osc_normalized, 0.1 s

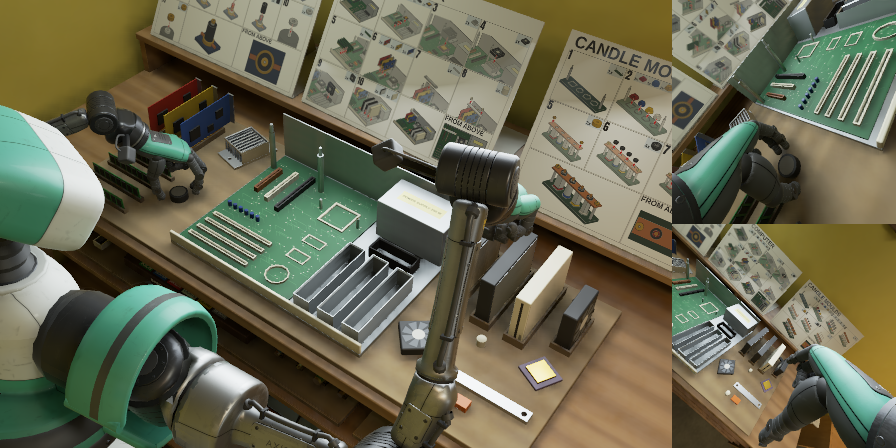R 327 -499 360, 0 0 -100, 100 0 0, 72, tips 15 -12 123, 15 106 124, 6 44 75, -10 40 66, -21 39 60. L 545 149 32, 0 0 -100, -76 65 0, 49, tips 15 -15 125, 24 -79 125, 6 -79 125, -10 -40 66, -21 -39 60. Base. Camera -352 -671 1026, 65 35 -68, 47 -88 0

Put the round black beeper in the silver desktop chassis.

[0.000, 0.000, 0.000, 0.000, 0.000, 0.000, -0.50, 0.000, 0.000, 0.000, 0.000, 0.000, 0.000, 0.000, 0.000, 0.000, 0.000, 0.000, 0.000, 0.000, 0.000, 0.000, 0.001, 0.000, -0.019, 0.000, 0.000, 0.000, -0.03, 0.000, 0.000, 0.000, 0.000, 0.000, 0.000, 0.000, 0.000, 0.000, 0.000, 0.000, 0.000, 0.000, 0.000, 0.000, 0.000, 0.000, 0.000]
